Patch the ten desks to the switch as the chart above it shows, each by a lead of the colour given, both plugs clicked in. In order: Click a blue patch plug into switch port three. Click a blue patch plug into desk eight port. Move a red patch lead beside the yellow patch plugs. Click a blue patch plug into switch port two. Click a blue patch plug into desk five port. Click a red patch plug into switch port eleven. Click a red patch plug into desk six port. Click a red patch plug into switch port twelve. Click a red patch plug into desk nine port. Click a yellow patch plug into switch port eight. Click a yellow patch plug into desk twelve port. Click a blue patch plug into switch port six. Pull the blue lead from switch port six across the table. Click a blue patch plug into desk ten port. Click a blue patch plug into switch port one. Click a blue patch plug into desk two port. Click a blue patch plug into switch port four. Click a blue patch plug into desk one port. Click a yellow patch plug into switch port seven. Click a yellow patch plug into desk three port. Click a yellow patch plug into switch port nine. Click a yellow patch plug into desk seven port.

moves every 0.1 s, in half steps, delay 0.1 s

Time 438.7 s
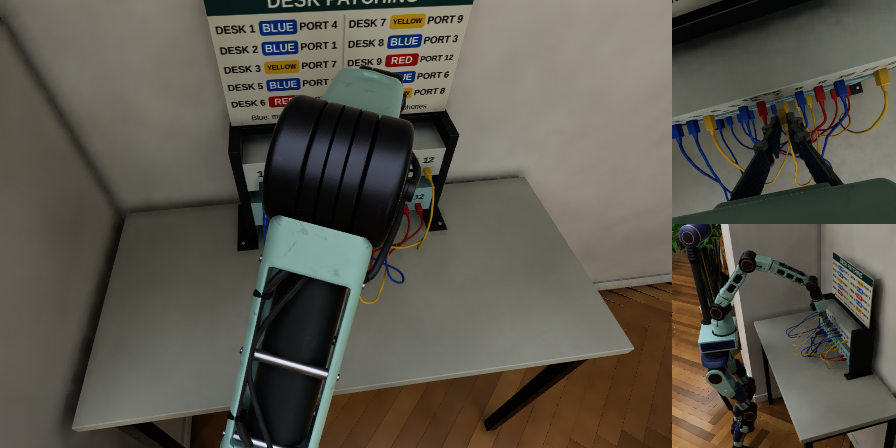C550 R510655401496595530599500514013e498554300

R500508508
R500508506
R499506509
R500506508
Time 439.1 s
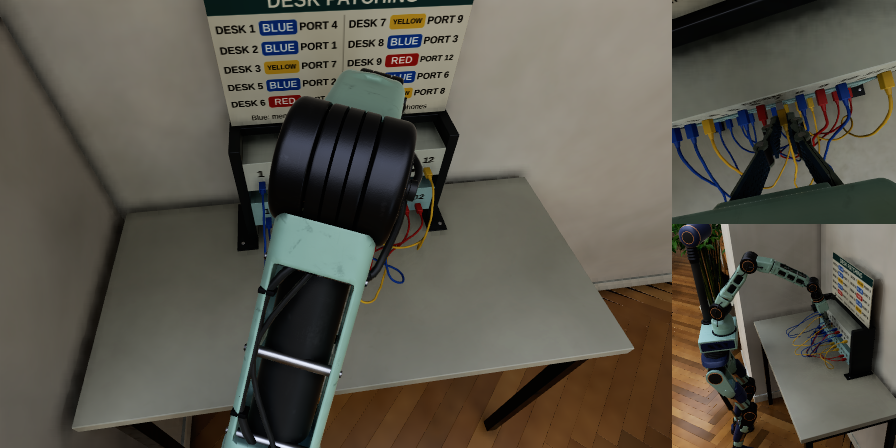C550 R510656403495595531599500514013e499555301

R500504508
R499502511
R498500513
R496500516
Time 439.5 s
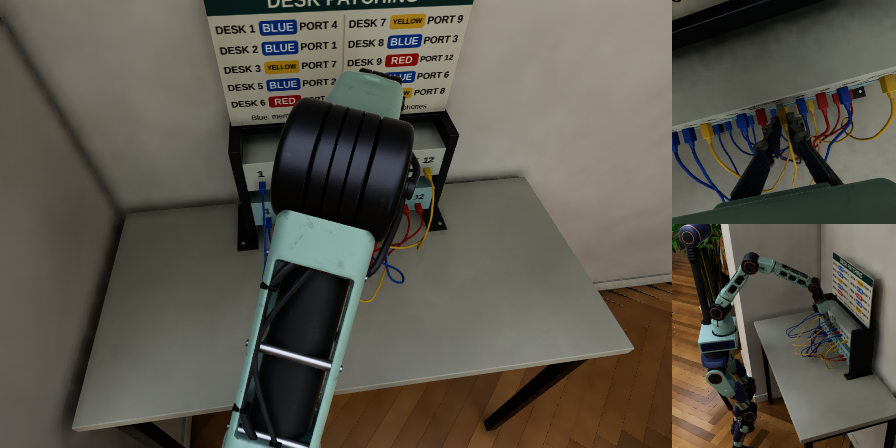C550 R510657404496595531599500513013e499556303

R496500520
R496500522
R494500529
R495500531
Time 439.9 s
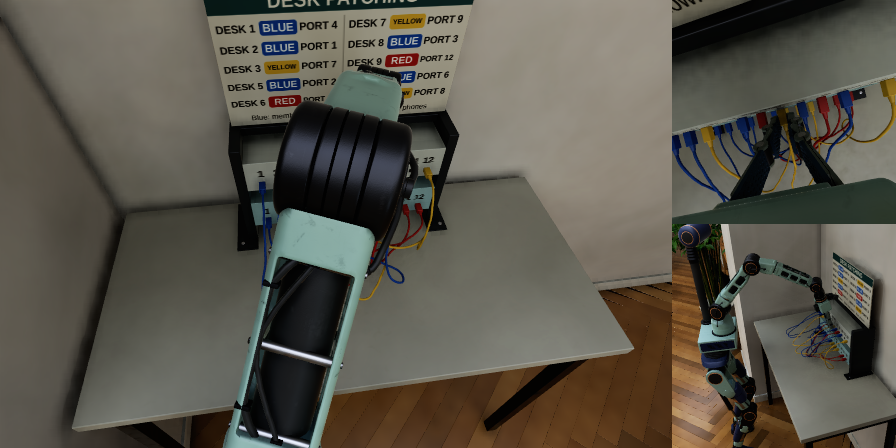C550 R510657406495595529599501513013e499558305

R495500525
hold
R496500516
R498500507
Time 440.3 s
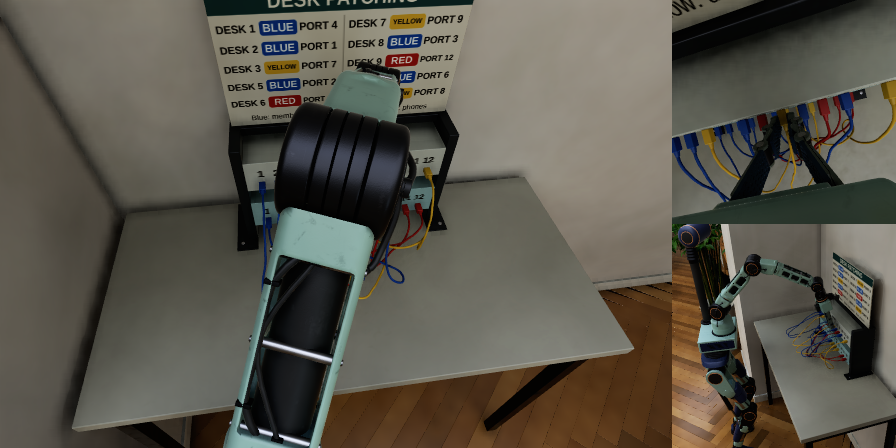C550 R510657406496596529599501513013e499559306

R499500502
R498500499
hold
hold
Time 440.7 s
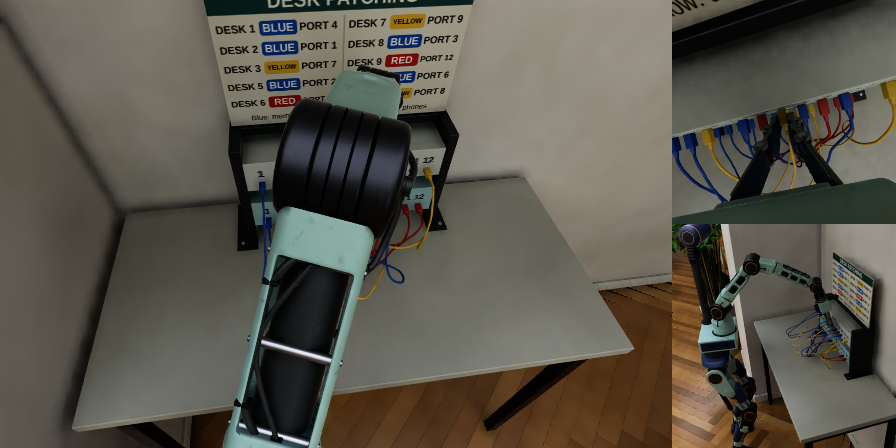C550 R510657406496595531599500513013e499557304

hold
hold
R499500496
R500500494
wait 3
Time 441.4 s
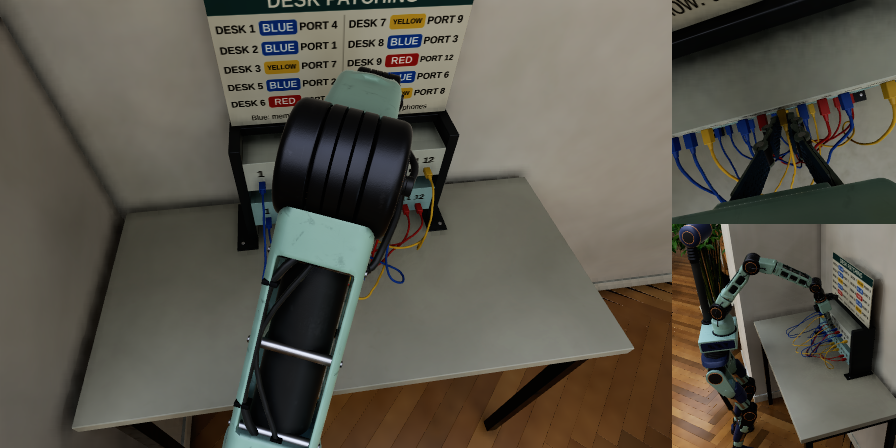C550 R510657406496595532599500513013e499557304

R500498494498500501511
hold
hold
hold
